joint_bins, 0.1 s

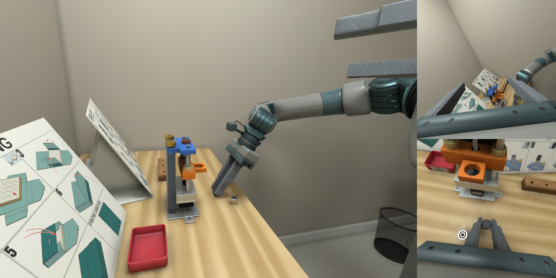R joints 60 57 -68 122 -133 82 65, 625 -312 19, 51 -3 -86, -6 -100 0, 27. L joints 88 47 -69 139 38 -39 -136, 532 -16 405, 52 -85 -7, -82 -47 -32, 128. Torso joints 621. Base. Camera 836 242 358, -29 -92 -28, -96 29 4

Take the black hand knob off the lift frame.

128 128 128 128 128 128 128 0 130 124 127 127 129 122 130 255 128 128 128 128
